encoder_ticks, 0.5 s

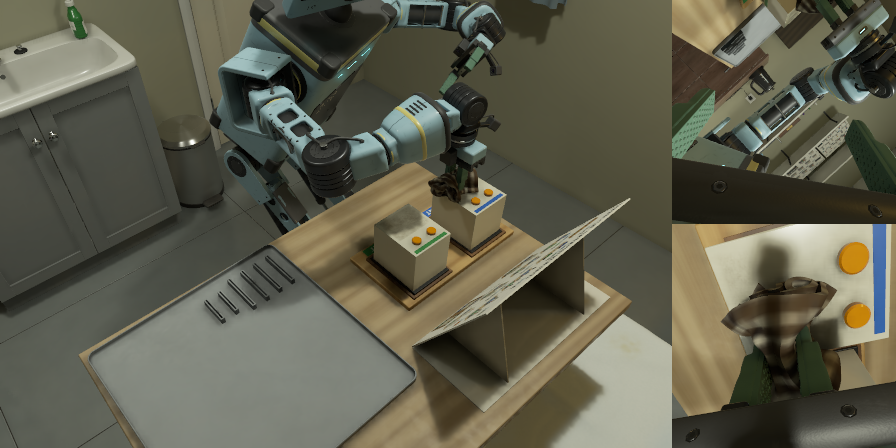R joints 123 37 -82 97 -87 99 -9, 533 -183 161, 1 0 -100, 94 -35 1, 19. L joints 87 59 -51 124 -46 45 -107, 417 90 256, -4 -98 -20, 55 -19 81, 110. Torso joints 367. Base. Camera 840 -1192 1029, -38 61 -69, 86 50 -4
3445,2473,1116,3148,1060,3175,1940,19,3039,2724,1470,3455,1528,2558,833,110,367,0,0,2048

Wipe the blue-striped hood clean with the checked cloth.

3444,2389,1116,3092,1054,3178,1970,11,3040,2723,1469,3455,1527,2558,834,110,367,0,0,2048
